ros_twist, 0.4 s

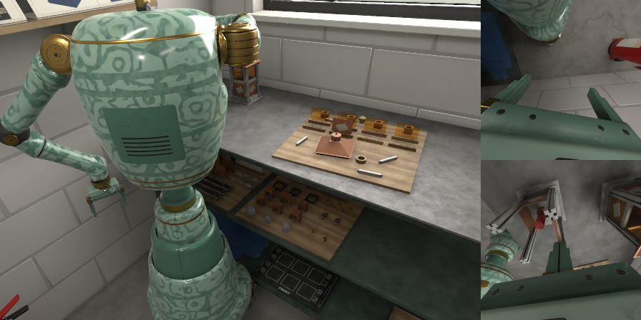R 527 -94 1057, -17 -23 -96, 80 -60 0, 1. L 131 324 646, 1 1 -100, -56 83 0, 110. Base. Camera -871 -263 1497, 84 4 -54, 1 -100 -6

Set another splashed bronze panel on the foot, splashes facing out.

right_twist: {linear: {x: 0.000, y: 0.001, z: -0.164}, angular: {x: 0.00, y: 0.00, z: 0.00}}
right_gripper: {position: 0.000}
left_twist: {linear: {x: 0.000, y: 0.000, z: 0.000}, angular: {x: 0.00, y: 0.00, z: 0.00}}
left_gripper: {position: 0.110}
cmd_vel: {linear: {x: 0.000, y: 0.000}, angular: {z: 0.000}}
